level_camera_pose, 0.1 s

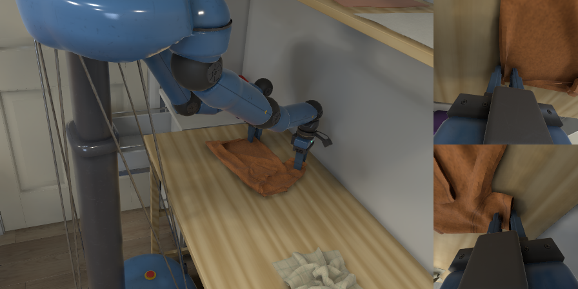R 375 871 1308, -2 100 -5, 51 5 86, 23. L 216 871 1483, -4 100 -2, -90 -5 -43, 22. Base. Camera 1665, 4 52 85, 100 -7 0
R594718577498600495551505586023 L554718621496600498410495457022 B500500500

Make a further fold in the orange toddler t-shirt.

R593719576497600495551506586017 L553719621495600498410495457017
